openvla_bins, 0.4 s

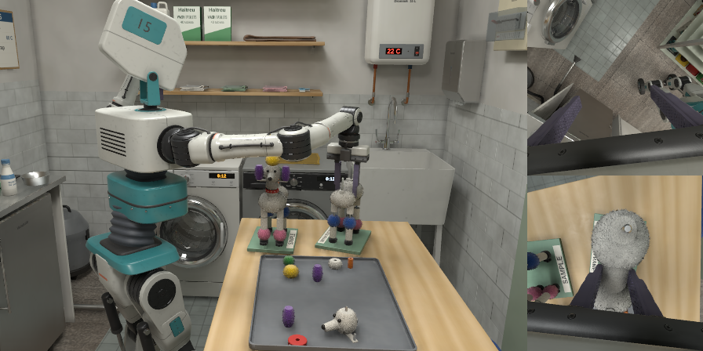R 272 62 1535, 0 96 27, 92 11 -37, 45. L -486 -346 2020, -1 97 26, 68 19 -71, 128. Base. Camera 621, 1 -97 -25

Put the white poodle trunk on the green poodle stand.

128 137 130 128 128 128 55 128 128 128 128 128 128 255 128 128 128
